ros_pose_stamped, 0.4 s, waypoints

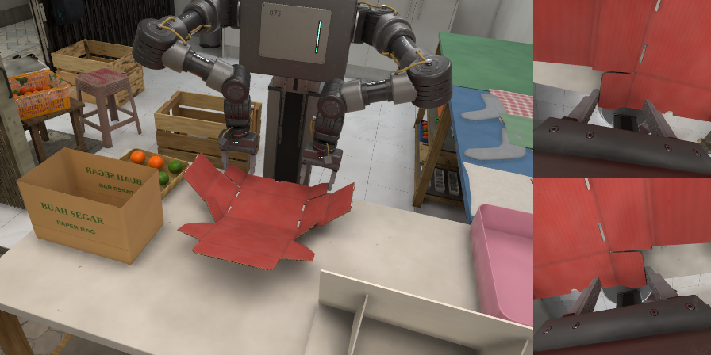R 401 -97 814, 1 5 -100, -4 -100 -5, 76. L 410 147 815, 0 -5 -100, -4 -100 5, 75. Base. Camera 1446 167 1533, -81 -14 -57, -21 98 6
right_pose: {position: {x: 0.4006, y: -0.0975, z: 0.8139}, orientation: {x: -0.999, y: 0.021, z: -0.003, w: 0.023}}
right_gripper: {position: 0.0758}
left_pose: {position: {x: 0.4100, y: 0.1467, z: 0.8146}, orientation: {x: 1.000, y: -0.020, z: 0.002, w: 0.023}}
left_gripper: {position: 0.0751}
base: {forward: 0.0000, left: 0.0000, turn_left: 0.000}

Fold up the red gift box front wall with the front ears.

right_pose: {position: {x: 0.4024, y: -0.0624, z: 0.8374}, orientation: {x: -0.999, y: 0.020, z: -0.005, w: 0.027}}
right_gripper: {position: 0.0751}
left_pose: {position: {x: 0.4086, y: 0.1119, z: 0.8374}, orientation: {x: 0.999, y: -0.021, z: 0.001, w: 0.027}}
left_gripper: {position: 0.0740}
